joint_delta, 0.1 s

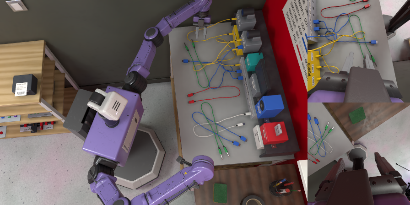R joints 139 26 66 82 90 121 -172, 489 -114 307, 0 0 -100, 0 -100 0, 94. L joints 125 95 76 51 1 -164 -47, 316 680 147, 15 -53 -84, -99 -8 -12, 33. Torso joints 686. Base. Camera 423 -269 1528, -17 32 -93, 95 31 -7

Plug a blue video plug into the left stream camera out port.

L363502607517529486484500 B500500500
